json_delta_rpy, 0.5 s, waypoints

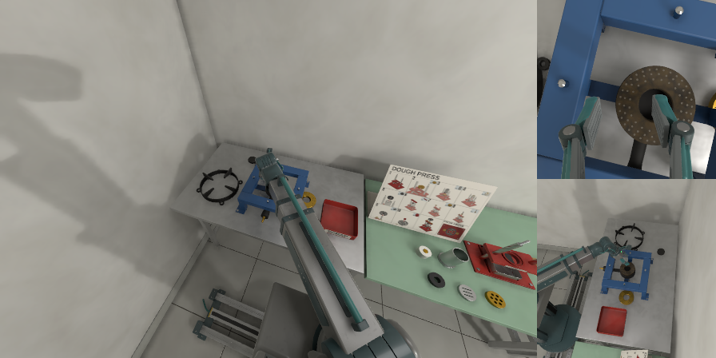R 588 389 163, 46 13 -88, 27 -96 0, 52. Base. Camera 28 195 837, 62 21 -76, 33 -95 0

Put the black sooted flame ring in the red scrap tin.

{"arm": {"position": {"x": 1.2, "y": -1.8, "z": -39.8}, "rotation": {"roll": -5.9, "pitch": 20.0, "yaw": -0.9}}}
